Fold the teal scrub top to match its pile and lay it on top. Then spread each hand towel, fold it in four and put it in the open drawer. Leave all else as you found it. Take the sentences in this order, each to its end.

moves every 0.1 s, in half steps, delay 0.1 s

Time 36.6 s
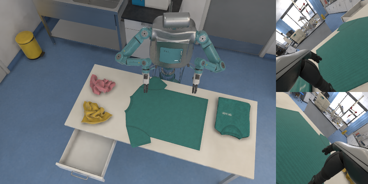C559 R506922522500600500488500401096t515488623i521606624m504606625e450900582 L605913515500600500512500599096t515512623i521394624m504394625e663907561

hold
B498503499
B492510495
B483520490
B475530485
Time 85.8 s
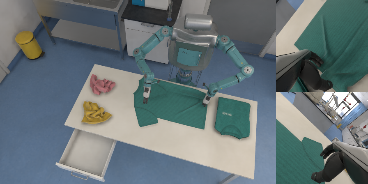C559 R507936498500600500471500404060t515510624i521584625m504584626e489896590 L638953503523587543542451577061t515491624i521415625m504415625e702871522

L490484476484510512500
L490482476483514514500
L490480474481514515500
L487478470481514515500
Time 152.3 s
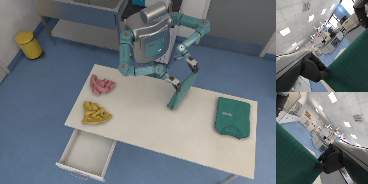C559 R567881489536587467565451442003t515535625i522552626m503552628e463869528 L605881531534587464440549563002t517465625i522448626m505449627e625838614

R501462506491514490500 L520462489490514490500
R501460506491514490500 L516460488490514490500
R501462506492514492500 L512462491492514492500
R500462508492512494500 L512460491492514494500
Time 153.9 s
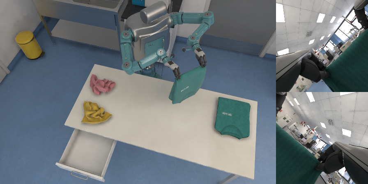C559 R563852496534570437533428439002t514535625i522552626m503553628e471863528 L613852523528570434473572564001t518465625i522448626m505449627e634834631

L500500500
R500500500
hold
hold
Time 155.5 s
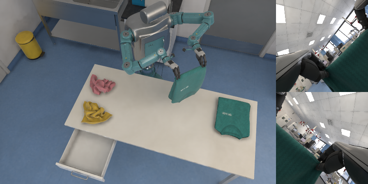C559 R563852496534570437533428439002t514535625i522552626m503553628e471863528 L613852523528569434473572564001t518465625i522448626m505449627e634834631

hold
hold
hold
hold
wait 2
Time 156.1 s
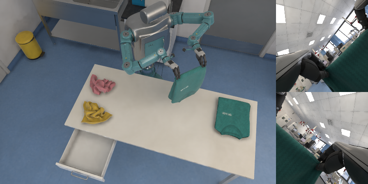C559 R563852496534570437533428439002t514535625i522552626m503553628e471863528 L613852523528569434473572564001t518465625i522448626m505449627e634834631

hold
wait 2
B500502499
B501505497
B503511494
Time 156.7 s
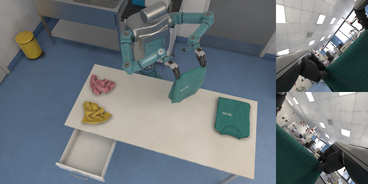C559 R563852496534569436533428439002t514535625i522552626m503553628e471863528 L613852522528569433473572564001t518465625i522448626m505449627e635834631

B505516492
B506521489
B508526487
B509530484
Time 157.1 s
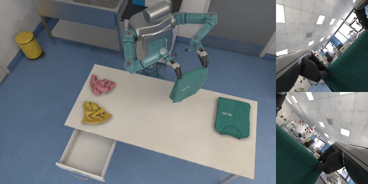C559 R567852496532570436531428438002t514535625i522552626m503553628e475863530 L617852521526569433475572564001t518465625i522448626m505449627e641834629

B510534482
B511539479
B513543477
B514547475
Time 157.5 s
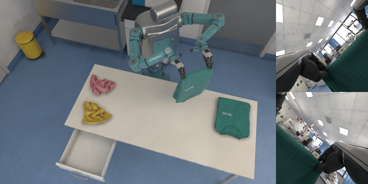C559 R575852496528569434527428436002t513535625i522552626m503553628e487863537 L627852518522569431479572566001t518465625i522448626m505449627e659834624

B515550474
B517554472
B518557470
L502500500 B519559468
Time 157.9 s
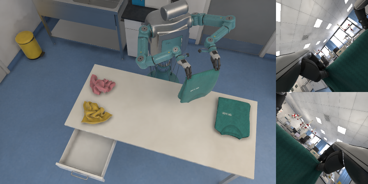C559 R587852496522569431521428434002t513535625i522552626m503553628e502863544 L640852513516569430485572568001t518465625i522448626m505449627e681834615

B519562467
B520564466
B521566465
B521567464
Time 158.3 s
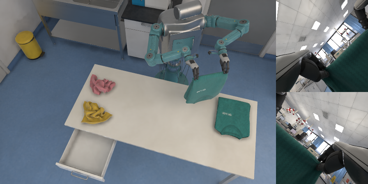C559 R600852493515569429514428432002t513535625i522552626m503553628e521863550 L655852505508569428492572569001t518465625i522448626m505450627e706834602

B521569464
B522570463
B523570463
B522570463
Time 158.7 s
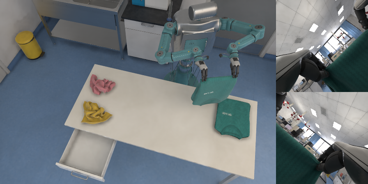C559 R612852490507569428507428431002t513535625i522552626m503553628e536863554 L668852496501569428499572569001t518465625i522448626m505450627e726834590

B522570463
B522570463
B522569463
B521568464
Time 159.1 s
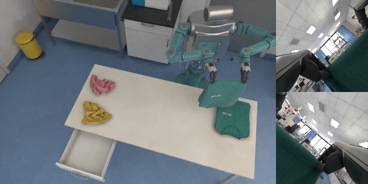C559 R628852484498569428498428431002t512535625i522552626m503553628e563863557 L684852482492569428508572569001t519465625i522448626m505450627e756834566

B521566465
B520565466
B520563467
B519560468
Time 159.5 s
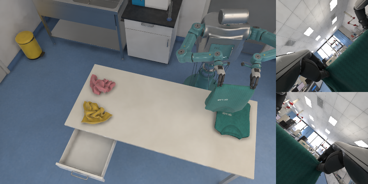C559 R640852477491569429491428431002t512535625i522552626m503553628e583863556 L696852470484569430515572568001t519465625i522448626m505450627e776834545

B518557469
B516554471
B515550473
B514547475
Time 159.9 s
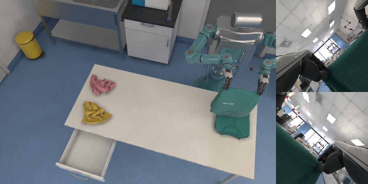C559 R649852471484569430485428432002t512535625i522551626m503553628e600863555 L704852458478569431521572566000t519465625i522448626m505450627e791834526

B513544477
Rt508539481 B512540480
B511535482
B509530484
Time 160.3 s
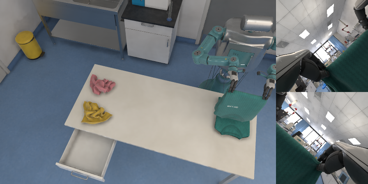C559 R656852465480569431481428433002t511535625i522551626m503553628e612863552 L710852449474569433525572565000t519465625i522448626m505451627e801834512

B508526486
B506522488
B505517491
B503512494
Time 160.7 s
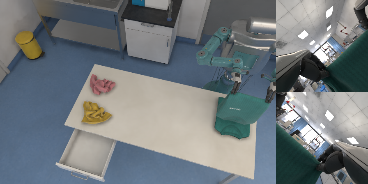C559 R660852462477569432478428434002t511535625i522551626m503553628e619863551 L713852444471569434527572564000t519464625i522448626m505451627e806834503

B502507496
hold
hold
hold
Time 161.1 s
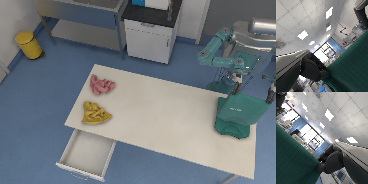C559 R660852462477569432478428434002t511535625i522551626m503553628e620863550 L713852443471569434528572563000t519464625i522448626m505451627e807834502

hold
hold
hold
hold
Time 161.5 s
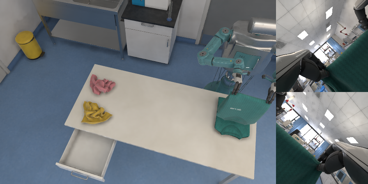C559 R660852462477569432478428434002t511535625i522551626m503553628e620863550 L713852443471569434528572563000t519464625i522448626m505451627e807834502

hold
hold
hold
hold
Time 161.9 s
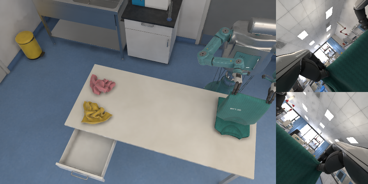C559 R660852462477569432478428434002t511535625i522551626m503553628e620863550 L713852443471569434528572563000t519464625i522448626m505451627e807834502

hold
hold
hold
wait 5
R496502482504500499500 L496500484504500499500
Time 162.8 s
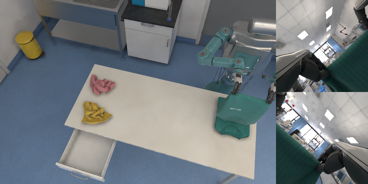C559 R660852462477569432478428434002t511535625i522551626m503553628e620863550 L713852443471569434528572563000t519464625i522448626m505451627e807834502

R490502465508500498500 L493502469507498496500
R488502458507498496500 L489504460509498496500
R489502460507498496500 L489504460509500496500
R489502460507498496500 L489502461507500496500
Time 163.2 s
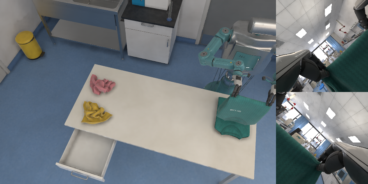C559 R658853455479573435477432431002t511535625i522551626m503553628e623862548 L711853437473573438529568567000t519465625i522448626m505451627e803834501

R491502459510498498500 L491502463507498496500
R491504459510498498500 L491504461510498498500e472492496
R489502460507500496500 L491504461510498498500e473490498
R489502460507500496500 L490502463507500496500
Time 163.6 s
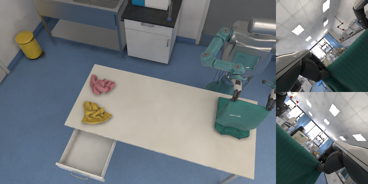C559 R656853447480578440477437426002t511535625i522551626m503553628e626860546 L710853430475577442530563571000t519465625i522448626m505451627e799833500

R489502460508498498500 L491502463507500496500
R489502460508498498500 L491502461507498496500
R491502459507498496500 L491502461509498496500
R491504459509500496500 L489502461509498496500
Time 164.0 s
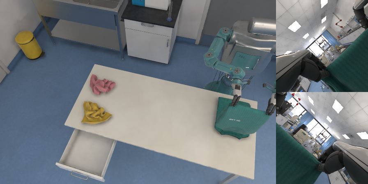C559 R654854438483582445476443422002t511535625i522551626m503553628e633856541 L707854421478582447531557576000t519465625i522448626m505451627e790832499

R488504458510500498500 L489502461508498498500
R488502458508498498500 L491504461507498496500
R489502461506498499500 L491504463507500496500
R495500477503500497500 L493500477
